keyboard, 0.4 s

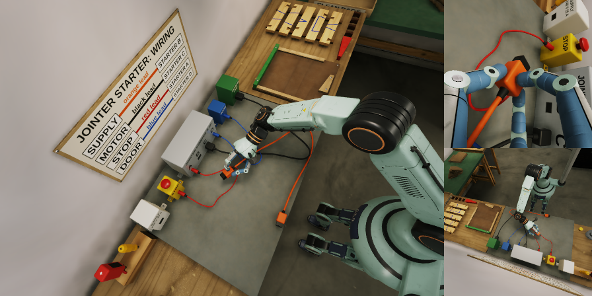R -60 787 262, -63 55 -55, -76 -27 59, 20, tips 0 -24 146, 6 4 140, -19 12 145. Base. Camera 908, -10 91 41, 99 11 0

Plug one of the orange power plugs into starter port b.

> a25 f4 w17 i3 e15 j1 x15 thumb 0 2 -2 index -3 -2 -3 middle 4 -3 -6
